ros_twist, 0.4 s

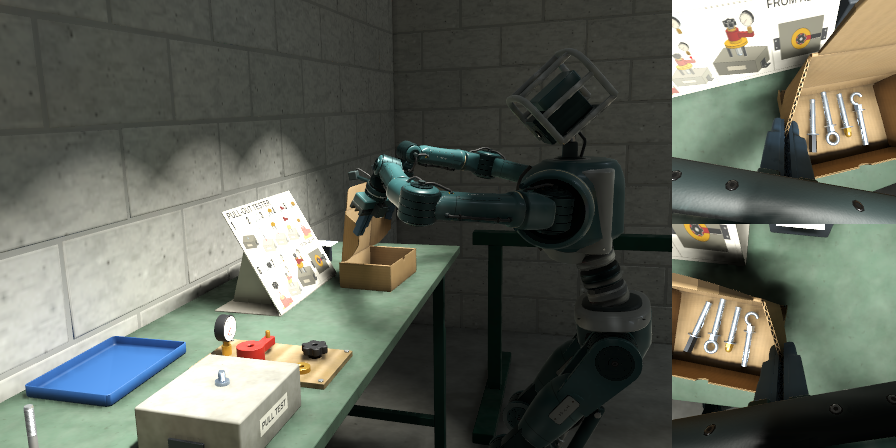R 574 -148 175, 32 8 -95, 39 -92 5, 3. L 568 114 176, 49 -17 -86, -39 -92 -4, 3. Base. Camera -92 1714 509, 41 -90 -18, -91 -41 -4

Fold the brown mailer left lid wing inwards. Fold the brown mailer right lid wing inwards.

right_twist: {linear: {x: -0.028, y: 0.032, z: -0.015}, angular: {x: 0.11, y: -0.20, z: -0.65}}
right_gripper: {position: 0.005}
left_twist: {linear: {x: -0.032, y: -0.037, z: -0.019}, angular: {x: -0.11, y: -0.20, z: 0.66}}
left_gripper: {position: 0.004}
cmd_vel: {linear: {x: 0.000, y: 0.000}, angular: {z: 0.000}}
